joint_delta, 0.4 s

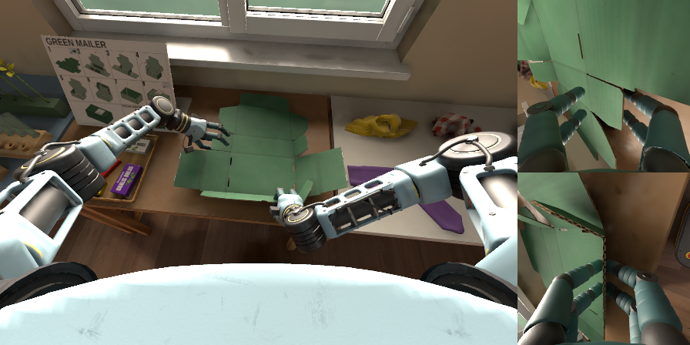R joints 67 32 -124 127 8 -79 -57, 342 -70 835, 57 11 -81, -82 9 -56, 0, tips 19 -6 130, 19 7 130, -19 7 131, -19 -7 129. L joints 54 29 -72 46 114 -59 -100, 572 140 824, 7 -67 -74, 11 74 -67, 50, tips 19 33 131, 19 -33 131, -19 -33 131, -19 33 131. Torso joints 763. Base. Head 0 62. Camera 118 0 1444, 47 0 -88, 0 -100 0

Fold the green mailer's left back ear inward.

R491421506443561436473500t500513493i500483490m500479488r500516492 L577522390647383555726501t500500500i500500500m500499500r500501501 B500500500 E499500
